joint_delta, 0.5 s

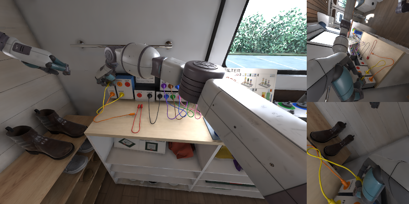R joints 128 -3 -86 53 93 -53 -41, 915 308 134, 39 -3 -92, 3 100 -2, 1, tips 25 44 133, 27 74 136, 9 56 78. L joints 137 79 -83 98 124 -64 -90, 745 437 282, 64 -5 -76, 8 100 0, 13, tips 24 -35 133, 26 -82 135, 9 -54 93. Torso joints 289. Base. Head 0 35. Camera 262 0 455, 81 0 -58, 0 -100 0

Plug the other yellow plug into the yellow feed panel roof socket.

R500503501502500500499511t500490500i499509499m500499506 L500500500500500500500501t501500500i500501500m500500500 B500500500
